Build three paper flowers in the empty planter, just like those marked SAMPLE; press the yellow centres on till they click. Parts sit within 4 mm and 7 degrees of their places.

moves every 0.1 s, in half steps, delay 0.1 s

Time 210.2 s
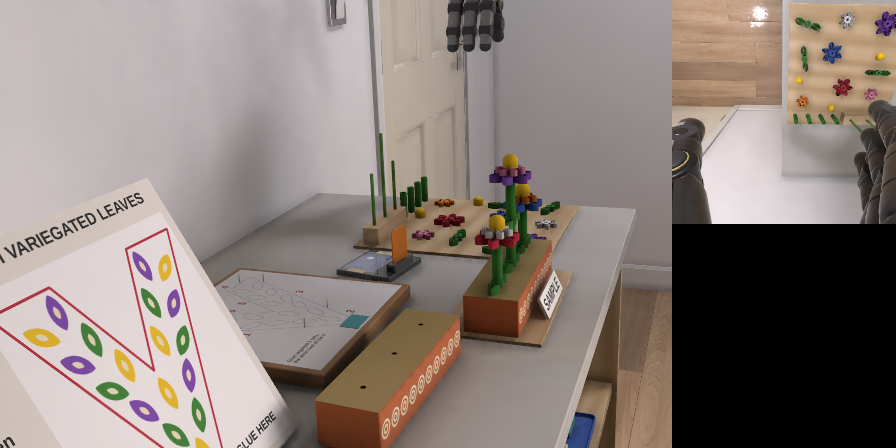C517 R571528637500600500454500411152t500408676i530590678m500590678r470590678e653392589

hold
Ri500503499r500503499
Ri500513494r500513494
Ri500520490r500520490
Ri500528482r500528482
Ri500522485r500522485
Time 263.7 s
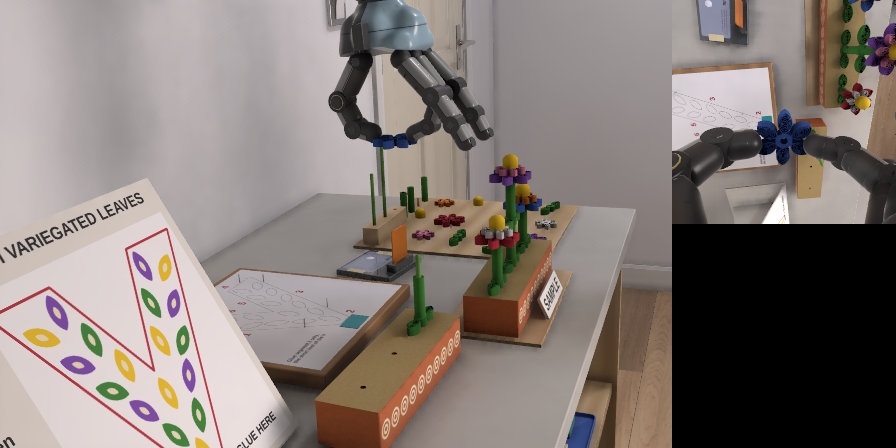C517 R517549499505600497585494448037t500468658i530610668m500528660r470611668e590424563

R485512385501494502500
R487530389500496500500
R488550397498496501500
R488572421499494503500
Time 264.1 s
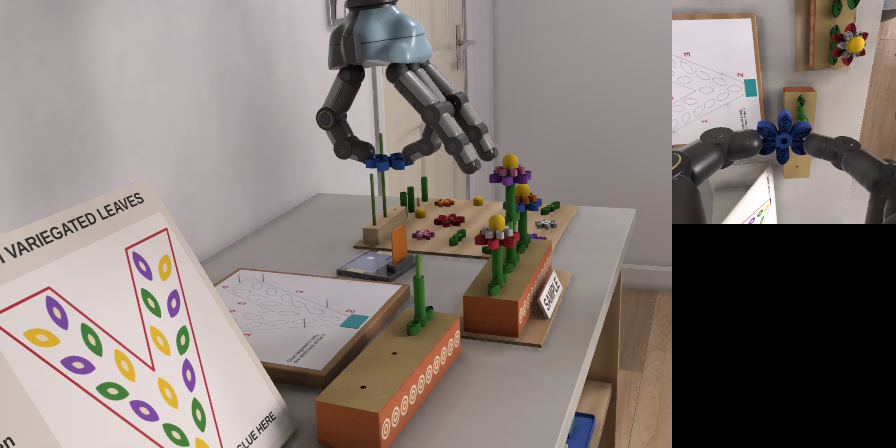C517 R514553476506600498587494451037t500468658i530610668m500528660r470611668e582433548

R491584445499494503500
R497576471
R498556490499496503500r500499500
R502528499t500503499i500498501m500496499r500498501
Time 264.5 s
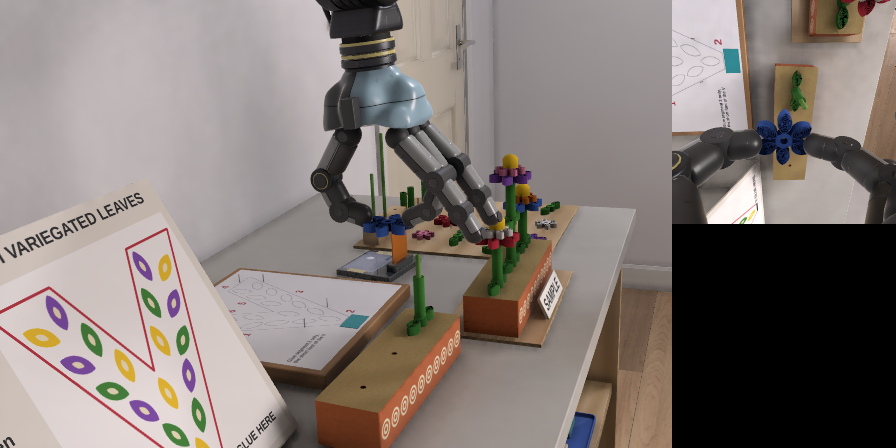C517 R512568466506600498589494454037t500468658i530610668m500528660r470611668e576442541

Ri500496503r500496502
R501500502t500502499i500497502m500497499
R499500503i500500501r500500501
Ri500502499r500502499
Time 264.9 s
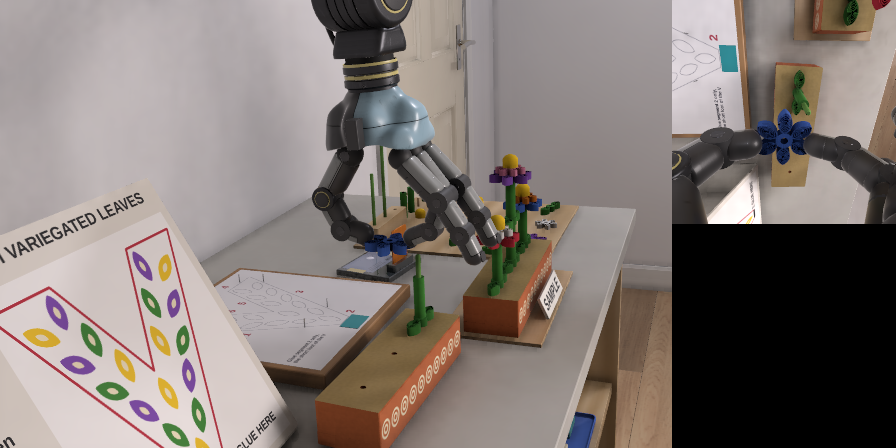C517 R512571465505600498589495455037t500468658i530607670m500528660r470607670e575443541

hold
hold
R501498502
hold
Ri500501499r500501499
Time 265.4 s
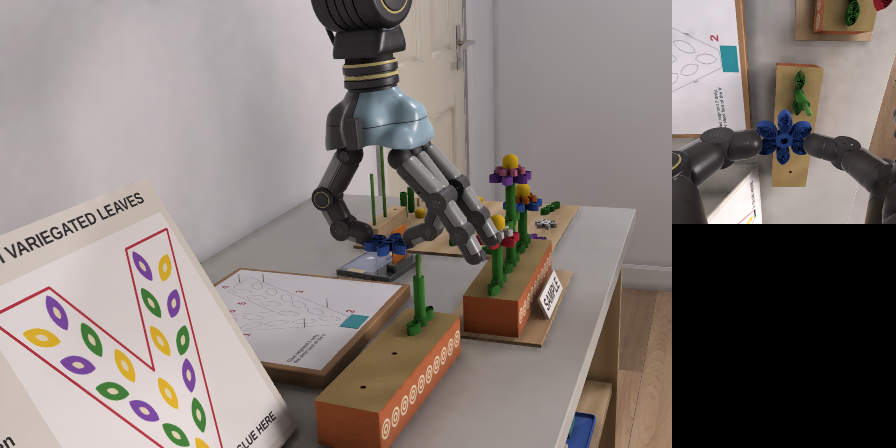C517 R512571466505600498589495455037t500468658i530609669m500528660r470609669e575442541

R500500500
hold
R510502503
R528504506
R537504507
R534504506
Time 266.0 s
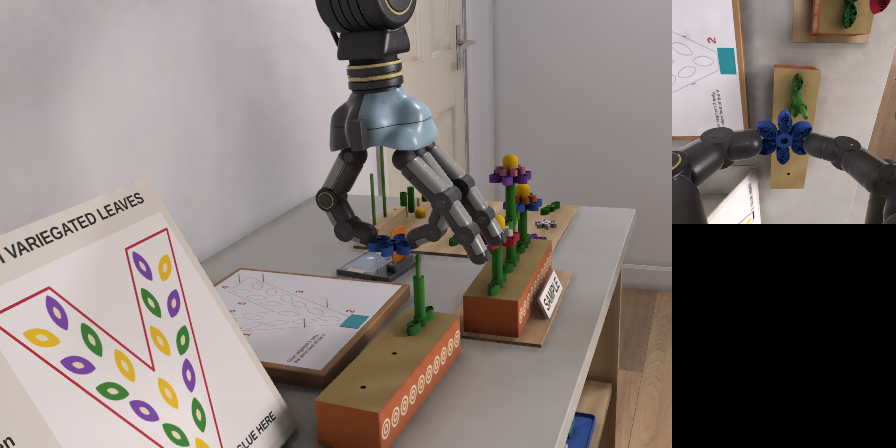C517 R516571466505600498589495455037t500468658i530610668m500528660r470610668e577440542

R525506503499502498500
R516508502
Re498504505
R503502501
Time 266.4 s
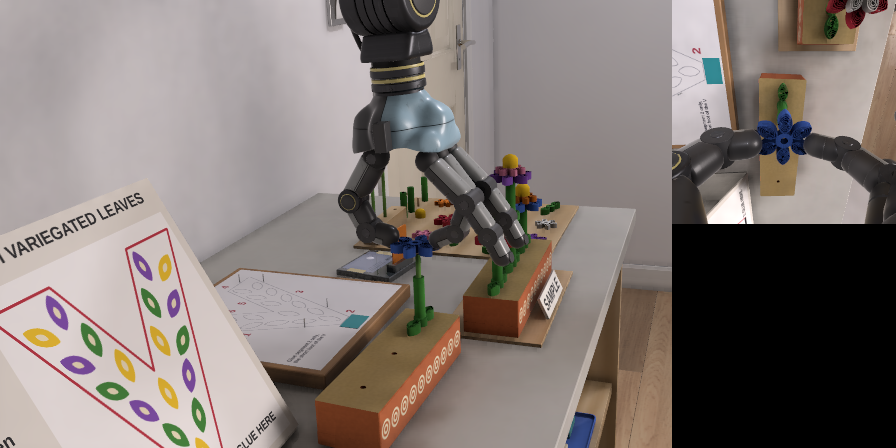C517 R520573467505600497589494454037t500468658i530610668m500528660r470610668e577439543

hold
hold
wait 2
R500502500
R500504500
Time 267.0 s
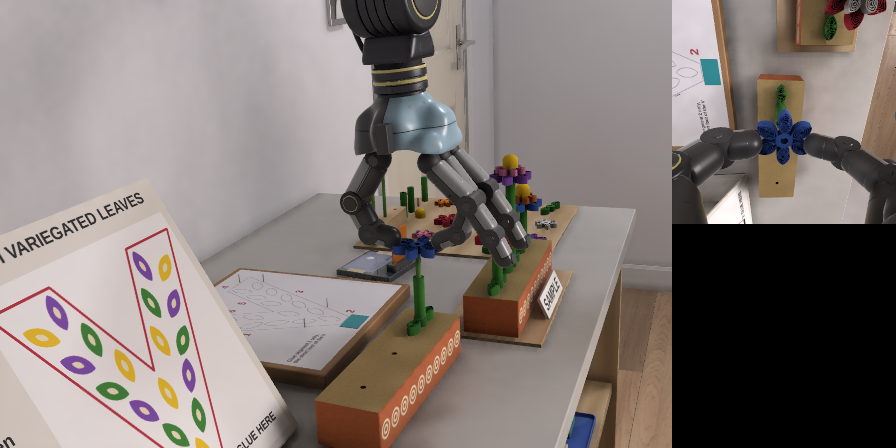C517 R520573467505600497589494454037t500468658i530610668m500528660r470610668e577439543

R500508500
R500510500
R500510500
R501510502
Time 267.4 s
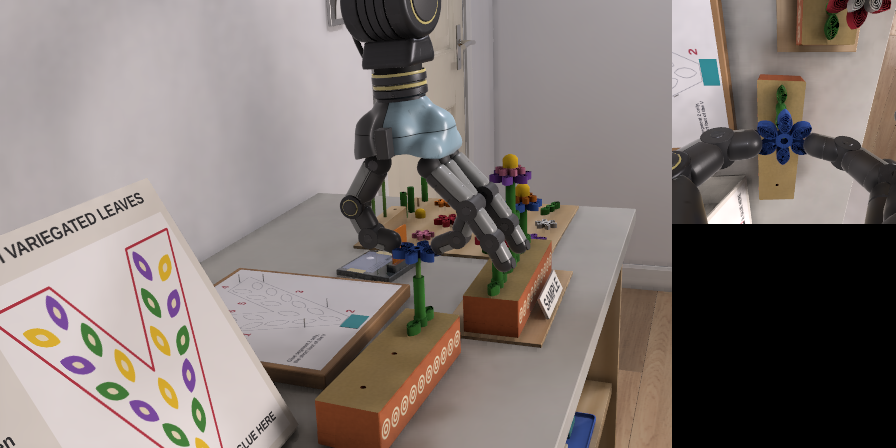C517 R520575467505600497589494454037t500468658i530610668m500528660r470610668e577441543

R503510501
R502510499
R500510500
R500510500
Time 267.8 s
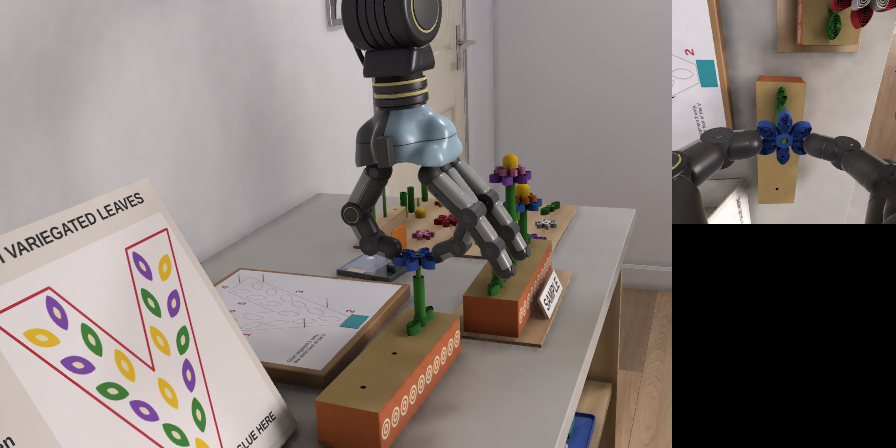C517 R520577467505600497589494454037t500468658i530610668m500528660r470610668e576442543

R500510500
R500510500
R500510500
R500508500
